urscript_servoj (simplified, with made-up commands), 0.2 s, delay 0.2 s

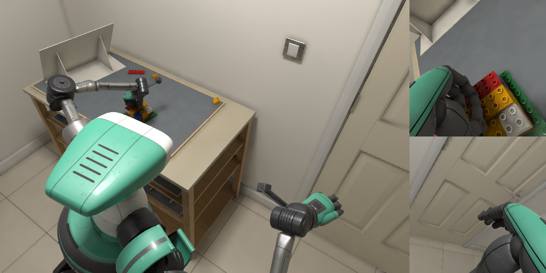R joints 136 92 -83 122 -96 79 -149, 469 -356 330, 27 0 -96, 96 1 27, 96, tips 15 -12 123, 21 106 124, 4 106 125, -13 107 122, -28 104 102. L joints 30 108 -35 107 67 -83 114, 384 602 60, 0 -1 -100, 16 -99 1, 0, tips 18 -40 105, 20 -51 106, 6 -45 64, -10 -42 57, -22 -42 52. Torso joints 173. Base. Camera -16 -516 1071, 41 55 -73, 82 -57 2
right: servoj([2.3714, 1.5983, -1.4569, 2.1316, -1.6761, 1.3722, -2.6086])
right: rq_move(0)
right: set_thumb([0.015, -0.012, 0.123])
right: set_index([0.021, 0.106, 0.124])
right: set_middle([0.004, 0.106, 0.125])
right: set_ring([-0.013, 0.107, 0.122])
right: set_little([-0.028, 0.104, 0.102])
left: servoj([0.5265, 1.8822, -0.6062, 1.8639, 1.1713, -1.4470, 1.9946])
left: rq_move(255)
left: set_thumb([0.018, -0.040, 0.105])
left: set_index([0.020, -0.051, 0.106])
left: set_middle([0.006, -0.045, 0.064])
left: set_ring([-0.010, -0.042, 0.057])
left: set_little([-0.022, -0.042, 0.052])
set_torso([0.173])
set_base([0.000, 0.000, 0.0000])

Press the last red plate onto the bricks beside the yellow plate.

right: servoj([2.3706, 1.5977, -1.4578, 2.1314, -1.6769, 1.3715, -2.6081])
left: servoj([0.5460, 1.8992, -0.5712, 1.8621, 1.2039, -1.4867, 1.9577])
left: rq_move(217)
left: set_thumb([0.017, -0.025, 0.106])
left: set_index([0.017, -0.068, 0.108])
left: set_middle([0.006, -0.043, 0.075])
left: set_ring([-0.010, -0.040, 0.065])
left: set_little([-0.021, -0.039, 0.059])
set_base([0.000, 0.000, 0.0003])
